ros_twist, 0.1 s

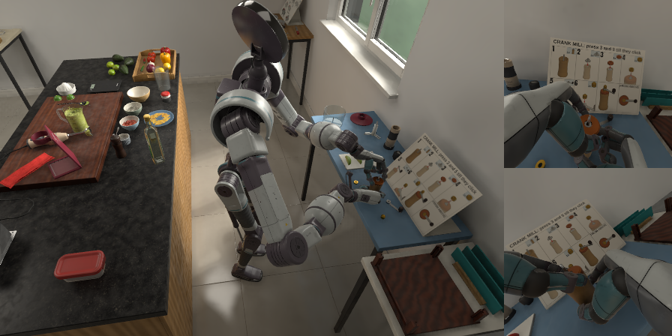R 642 -15 911, 37 80 -48, 91 -42 -1, 28, tips 22 24 153, 22 89 155, 9 56 79. L 644 -2 974, 32 -53 -78, -86 -51 0, 29, tips 27 -24 153, 22 -91 154, 9 -56 78. Base. Camera 217 -1126 2036, -12 71 -69, 99 17 0

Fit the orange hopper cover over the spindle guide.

right_twist: {linear: {x: 0.000, y: 0.000, z: 0.000}, angular: {x: 0.00, y: 0.00, z: 0.00}}
right_gripper: {position: 0.014}
right_thumb: {thumb_x: 0.000, thumb_y: 0.000, thumb_z: 0.000}
right_index: {index_x: 0.000, index_y: 0.000, index_z: 0.000}
right_middle: {middle_x: 0.000, middle_y: 0.000, middle_z: 0.000}
left_twist: {linear: {x: 0.002, y: -0.002, z: 0.035}, angular: {x: 0.00, y: 0.00, z: 0.00}}
left_gripper: {position: 0.014}
left_thumb: {thumb_x: 0.000, thumb_y: 0.000, thumb_z: 0.000}
left_index: {index_x: 0.000, index_y: 0.000, index_z: 0.000}
left_middle: {middle_x: 0.000, middle_y: 0.000, middle_z: 0.000}
cmd_vel: {linear: {x: 0.000, y: 0.000}, angular: {z: 0.00}}
